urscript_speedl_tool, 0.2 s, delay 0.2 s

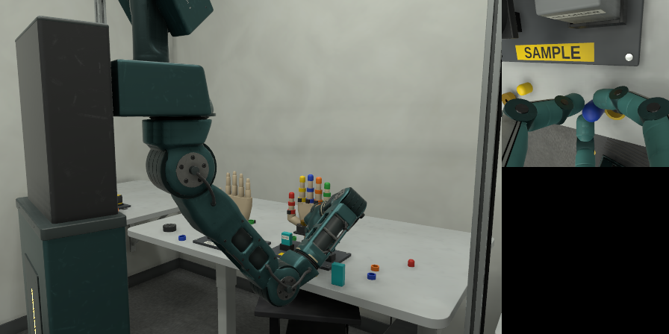R 169 401 1115, -22 90 39, 26 44 -86, 14, tips 0 -10 150, 15 9 152, -15 9 152. Base. Camera 459, 0 14 99, 100 0 0

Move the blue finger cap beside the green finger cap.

speedl(in_tool([-0.091, -0.090, 0.102, 0.07, -0.08, -0.60]), a=5)
rq_move(254)
set_thumb([0.000, 0.000, 0.000])
set_index([0.000, 0.000, 0.000])
set_middle([0.000, 0.000, 0.000])
set_base([0.000, 0.000, 0.00])
